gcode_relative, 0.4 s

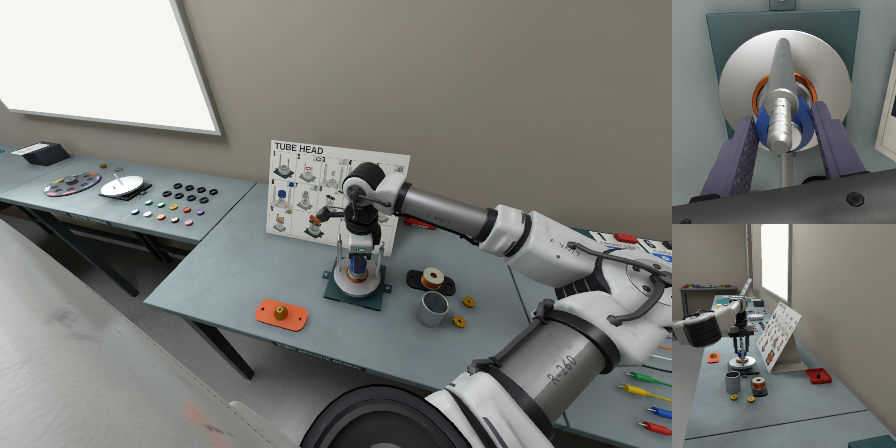R 578 159 95, 0 -1 -100, 91 42 0, 41. Base. Camera 243 40 544, 65 35 -68, 47 -88 0

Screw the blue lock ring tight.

G91 G1 X1.9 Y-0.3 Z-0.2 A0.2 B-0.2 C-48.1 S31.7
